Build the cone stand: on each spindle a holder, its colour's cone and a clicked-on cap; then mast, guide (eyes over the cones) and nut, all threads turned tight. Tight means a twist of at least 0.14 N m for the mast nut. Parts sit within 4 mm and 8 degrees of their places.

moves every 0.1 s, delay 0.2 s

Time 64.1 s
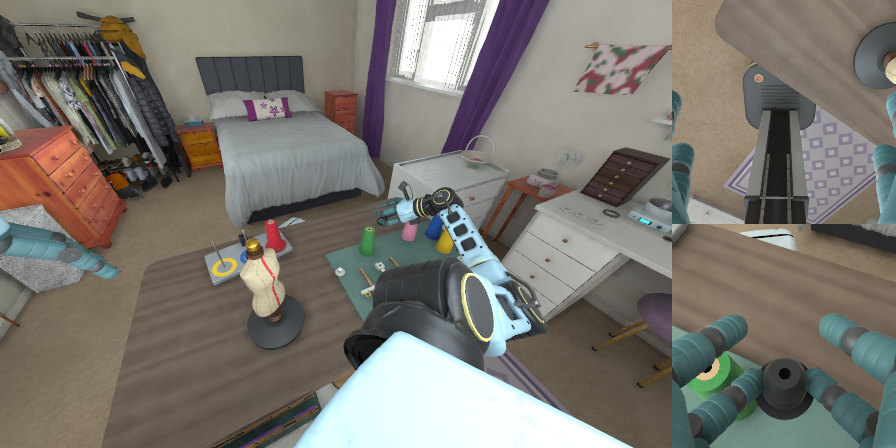C540 R537617407435556551563502578040t519472631i519528631m481519630r481481629e577597303 L416556282500600500550500587112t519566631i519434631m481434631r481566631e420515207 E440539

R431495498494492505500
R430497497495492505500
R431497497495492505500
R430497495496491504500
R431496493496491503500
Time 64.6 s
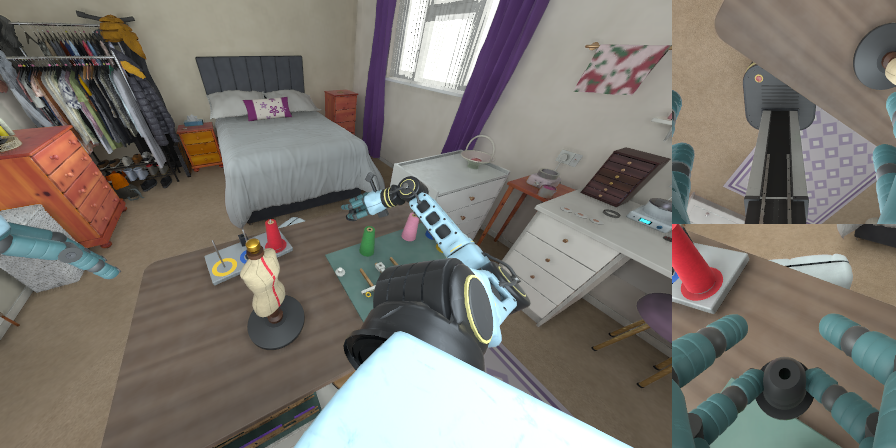C540 R508613406427556539553512584040t519472631i519528631m481519630r481481629e575595312 L416556282500600500550500587112t519566631i519434631m481434631r481566631e420515207 E440539

R431497490497491502500
R431497488498491502500
R432496487499491502500
R432496487499491502500
R432496486499490502500
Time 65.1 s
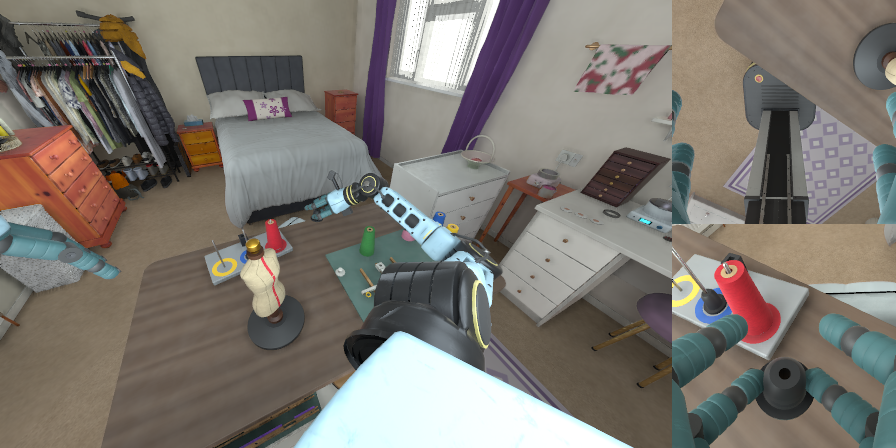C540 R478611402421555526542518589040t519472631i519528631m481519630r481481629e568592324 L416556282500600500550500587112t519566631i519434631m481434631r481566631e420515207 E440539

R433496484499490501500
R435495481501491501500
R438495480503492500500e459486528
R438494478504492500500e453499521
R438494477504491499500
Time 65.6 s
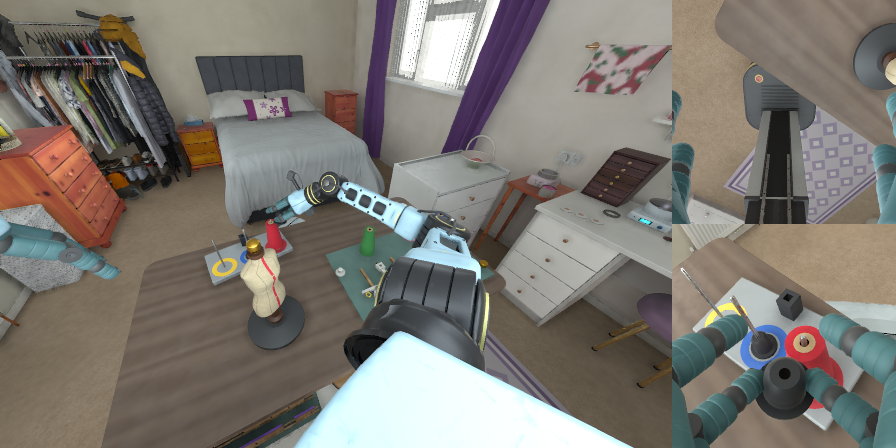C540 R449609395417554515529519594040t519472631i519528631m481519630r481481629e557584337 L416556282500600500550500587112t519566631i519434631m481434631r481566631e420515207 E440539

R436493475505491499500
R435492472507491498500
R436491469509491498500
R439493467511492497500
R448505470510493498500
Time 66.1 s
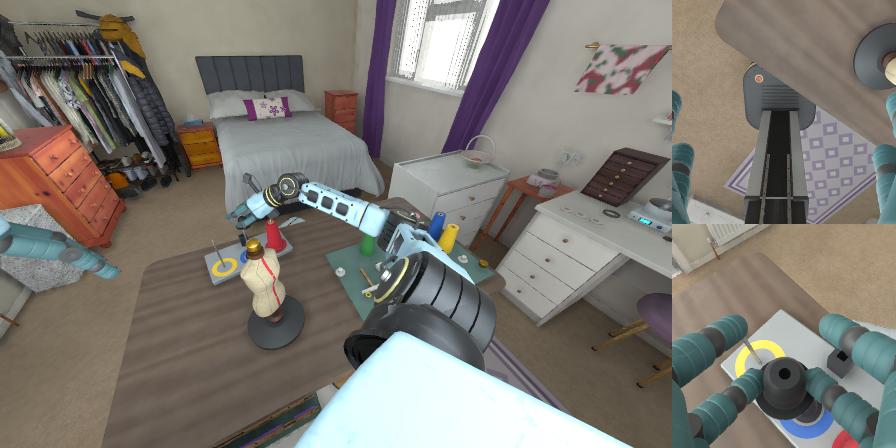C540 R421606385417555508518512598040t519472631i519528631m481519630r481481629e539586343 L416556282500600500550500587112t519566631i519434631m481434631r481566631e421515207 E440539

R459516476509495498500
R475518485
hold
hold
hold
